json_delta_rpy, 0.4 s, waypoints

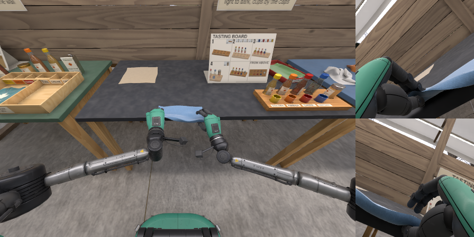R 563 -107 20, 84 32 -44, 47 -1 88, 27, tips 15 23 125, 23 66 126, 6 64 126, -10 40 66, -22 39 60. L 565 86 28, 75 11 -65, -65 -4 -76, 0, tips 15 -38 126, 24 -51 126, 6 -50 125, -10 -43 56, -22 -42 51. Base. Head 0 38. Camera 153 0 448, 68 0 -73, 0 -100 0

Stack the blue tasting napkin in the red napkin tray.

{"right": {"position": {"x": -2.2, "y": 0.3, "z": -5.3}, "grip": 0.09, "thumb": {"thumb_x": 0.0, "thumb_y": 9.8, "thumb_z": 0.1}, "index": {"index_x": 0.0, "index_y": -9.8, "index_z": 0.1}, "middle": {"middle_x": 0.0, "middle_y": -9.8, "middle_z": 0.1}, "ring": {"ring_x": 0.0, "ring_y": 0.1, "ring_z": 0.1}, "little": {"little_x": 0.5, "little_y": 0.8, "little_z": -0.6}}, "left": {"position": {"x": -0.2, "y": 0.1, "z": 0.3}, "thumb": {"thumb_x": 3.6, "thumb_y": -36.9, "thumb_z": -18.4}, "index": {"index_x": -6.2, "index_y": 19.1, "index_z": -9.1}, "middle": {"middle_x": -1.9, "middle_y": 15.4, "middle_z": -9.5}, "ring": {"ring_x": -0.1, "ring_y": -0.3, "ring_z": -0.2}, "little": {"little_x": 0.4, "little_y": 0.0, "little_z": 0.0}}, "base": {"forward": -0.1, "left": 0.0, "turn_left": 0.0}}
